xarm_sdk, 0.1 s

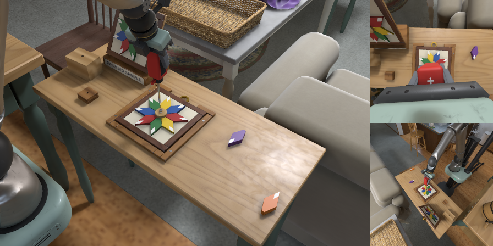R 539 -4 228, 34 4 -94, 12 -99 0, 42. Base. Camera -35 -566 809, 54 44 -72, 63 -78 0
arm.set_servo_cartesian([539.1, -4.1, 228.0, -179.9, -20.3, 7.0])
arm.set_gripper_position(323)
base.move(0.0, 0.0, 0.0)

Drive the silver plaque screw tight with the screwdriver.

arm.set_servo_cartesian([538.7, -7.2, 215.0, -180.1, -20.2, 7.0])
arm.set_gripper_position(244)
